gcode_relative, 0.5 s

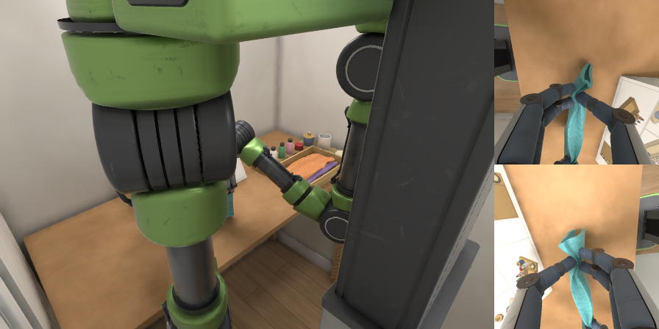R 465 -137 125, 8 0 -100, -99 10 -8, 1, tips 0 -9 141, 12 10 145, -12 9 144. L 466 41 124, 8 0 -100, 100 -1 8, 0, tips 0 8 142, 12 -10 145, -12 -9 145. Base. Camera -173 357 677, 63 -60 -50, -69 -72 -2

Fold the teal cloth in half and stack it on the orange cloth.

T1 G91 G1 X19.5 Y-42.0 Z25.5 A0.2 B1.8 C-4.7 S0.0
T1 M100 (middle) 0.0 -1.1 -0.7
T2 G91 G1 X19.8 Y-41.8 Z25.4 A0.1 B1.5 C0.5 S0.0
